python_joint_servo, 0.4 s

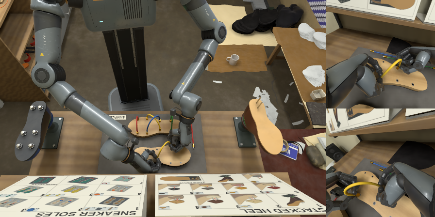R joints 46 25 -66 66 86 -31 42, 590 61 48, -37 71 -60, 92 19 -34, 0, tips 17 35 107, 24 51 109, 6 45 63, -14 43 56. L joints 10 42 -44 101 24 -40 86, 541 125 54, 1 -64 -77, -92 -31 24, 0, tips 16 -38 107, 24 -51 109, 6 -45 63, -14 -43 57. Torso joints 729. Base. Camera 866 6 998, -47 12 -87, 19 98 3
right.servo_j([0.805, 0.431, -1.148, 1.151, 1.500, -0.535, 0.730])
right.gripper.move(0.000)
right.move_thumb(0.017, 0.035, 0.107)
right.move_index(0.024, 0.051, 0.109)
right.move_middle(0.006, 0.045, 0.063)
right.move_ring(-0.014, 0.043, 0.056)
left.servo_j([0.178, 0.735, -0.764, 1.769, 0.425, -0.705, 1.495])
left.gripper.move(0.000)
left.move_thumb(0.016, -0.038, 0.107)
left.move_index(0.024, -0.051, 0.109)
left.move_middle(0.006, -0.045, 0.063)
left.move_ring(-0.014, -0.043, 0.057)
torso.move(0.729)
base.move(0.000, 0.000, 0.000)

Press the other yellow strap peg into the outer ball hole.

right.servo_j([0.811, 0.450, -1.158, 1.188, 1.466, -0.549, 0.786])
right.move_thumb(0.017, 0.032, 0.107)
right.move_index(0.025, 0.061, 0.108)
right.move_middle(0.006, 0.045, 0.072)
right.move_ring(-0.014, 0.041, 0.064)
left.servo_j([0.168, 0.771, -0.742, 1.796, 0.530, -0.650, 1.473])
left.move_thumb(0.020, -0.051, 0.100)
left.move_index(0.023, -0.039, 0.101)
left.move_ring(-0.013, -0.043, 0.056)
